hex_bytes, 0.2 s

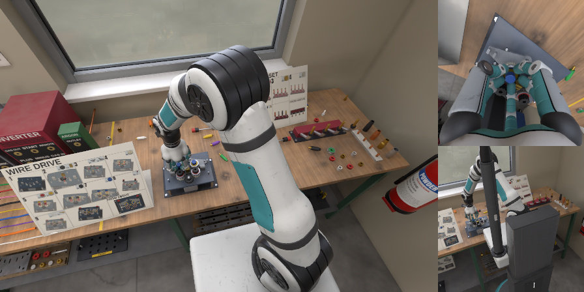R -168 739 466, 0 100 0, 99 0 -15, 27, tips 0 -21 147, 20 -7 146, 14 18 147, -11 17 145, -19 -7 145. Base. Camera 1702, 0 80 61, 100 0 0

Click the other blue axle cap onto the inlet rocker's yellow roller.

800800800800800800D758008008007F380280A7DD7DE7FA800800800800800800800800800
